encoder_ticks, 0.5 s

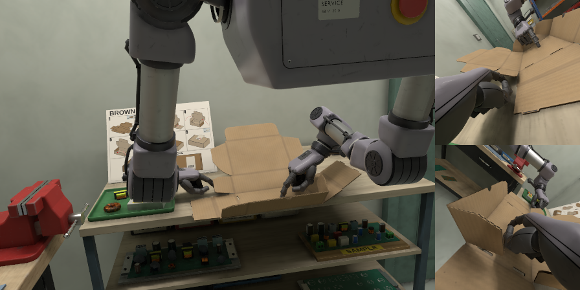R joints 8 -3 95 39 -99 -80, 420 -133 854, 0 7 -100, 3 100 7, 0, tips 32 78 94, 27 112 120, 5 40 64, -11 37 59, -27 36 54. L joints 15 11 77 67 -75 -78, 516 175 847, 14 -35 -93, -34 86 -37, 0, tips 33 -78 95, 26 -109 122, 5 -40 64, -11 -37 59, -27 -36 54. Torso joints 556. Base. Camera -448 237 1268, 96 -13 -25, -16 -98 -8
2133,2012,3133,2486,920,1134,0,32,78,94,27,112,120,5,40,64,-11,37,59,-27,36,54,2217,2169,2925,2812,1198,1163,0,33,-78,95,26,-109,122,5,-40,64,-11,-37,59,-27,-36,54,556,0,0,2048

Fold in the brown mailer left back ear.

2127,1993,3128,2430,929,1125,0,33,78,95,25,95,126,5,40,64,-11,37,59,-27,36,55,2123,2086,3125,2731,1170,1213,0,33,-78,95,26,-111,121,5,-40,64,-11,-37,60,-26,-36,55,555,0,0,2048
